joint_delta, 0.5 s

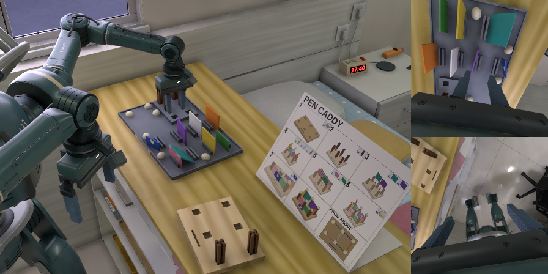R joints 124 21 -89 101 -56 96 -98, 352 -27 332, 0 0 -100, 0 -100 0, 110. L joints 63 115 -70 106 100 -83 -48, 245 578 143, 1 0 -100, -64 -77 0, 37. Torso joints 411. Base. Camera 799 -563 980, -29 74 -60, 93 37 1

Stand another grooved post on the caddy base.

L507552438324536511286500 B500500500
